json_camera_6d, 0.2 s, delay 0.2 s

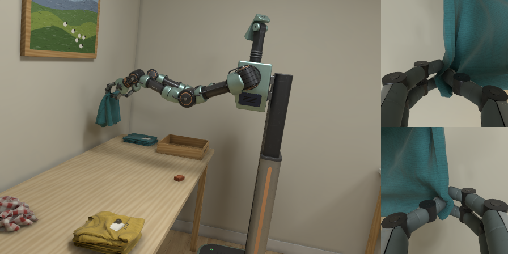R -443 -212 2189, -89 45 -8, -45 -89 -6, 0, tips 0 -6 142, 12 10 145, -12 7 144. L -468 -191 2060, -76 35 55, 46 89 6, 0, tips 0 6 142, 12 -9 146, -12 -10 145. Base. Camera 646, 12 -97 -19
{"right": {"position": [-0.443, -0.212, 2.189], "rotation": [0.101, 0.015, -0.995, -0.448, -0.892, -0.059], "gripper": 0.000, "thumb": [0.000, -0.006, 0.142], "index": [0.012, 0.010, 0.145], "middle": [-0.012, 0.007, 0.144]}, "left": {"position": [-0.468, -0.191, 2.060], "rotation": [0.465, -0.297, 0.834, 0.455, 0.888, 0.063], "gripper": 0.000, "thumb": [0.000, 0.006, 0.142], "index": [0.012, -0.009, 0.146], "middle": [-0.012, -0.010, 0.145]}, "base": [0.000, 0.000, 0.000]}

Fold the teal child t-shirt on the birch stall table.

{"right": {"position": [-0.447, -0.210, 2.181], "rotation": [0.098, 0.022, -0.995, -0.451, -0.890, -0.064], "gripper": 0.000, "thumb": [0.000, 0.011, 0.132], "index": [0.012, -0.008, 0.137], "middle": [-0.012, -0.007, 0.138]}, "left": {"position": [-0.472, -0.188, 2.052], "rotation": [0.467, -0.304, 0.830, 0.457, 0.887, 0.068], "gripper": 0.000, "thumb": [0.000, -0.012, 0.132], "index": [0.012, 0.008, 0.137], "middle": [-0.012, 0.007, 0.137]}, "base": [-0.002, -0.018, -0.011]}
